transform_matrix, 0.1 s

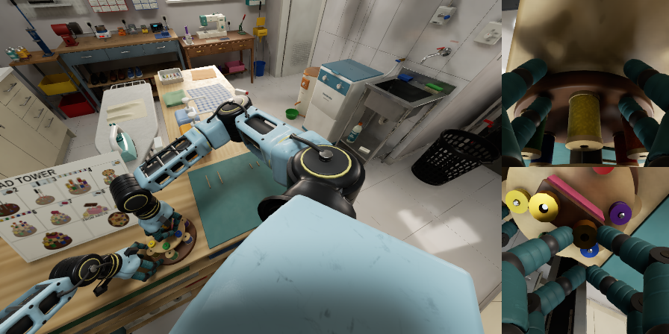R 418 -98 136, -1 0 -100, 1 -100 0, 15, tips 18 -16 131, 19 16 131, -19 7 129, -19 -6 128. L 457 6 26, -3 -35 -94, 99 -10 0, 60, tips 19 38 131, 19 -38 131, -19 -38 131, -19 38 132. Base. Head -60 50. Camera 90 -66 684, 32 -55 -77, -86 -51 0
right matrix: 1.000 0.014 -0.008 0.418 0.014 -1.000 -0.001 -0.098 -0.008 0.001 -1.000 0.136; gripper: 0.015; thumb: 0.018 -0.016 0.131; index: 0.019 0.016 0.131; middle: -0.019 0.007 0.129; ring: -0.019 -0.006 0.128
left matrix: 0.097 0.995 -0.031 0.457 0.931 -0.102 -0.351 0.006 -0.353 0.005 -0.936 0.026; gripper: 0.060; thumb: 0.019 0.038 0.131; index: 0.019 -0.038 0.131; middle: -0.019 -0.038 0.131; ring: -0.019 0.038 0.132
base: 0.000 0.000 0.000
head: -1.041 0.881

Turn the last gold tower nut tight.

right matrix: 0.998 0.067 -0.009 0.420 0.067 -0.998 -0.001 -0.100 -0.009 0.001 -1.000 0.135; gripper: 0.001; thumb: 0.018 -0.013 0.130; index: 0.019 0.010 0.129; middle: -0.019 0.005 0.128; ring: -0.019 -0.005 0.127
left matrix: 0.097 0.995 -0.035 0.457 0.935 -0.104 -0.339 0.006 -0.341 0.000 -0.940 0.020; middle: -0.019 -0.030 0.131; ring: -0.019 0.029 0.131
head: -1.040 0.881
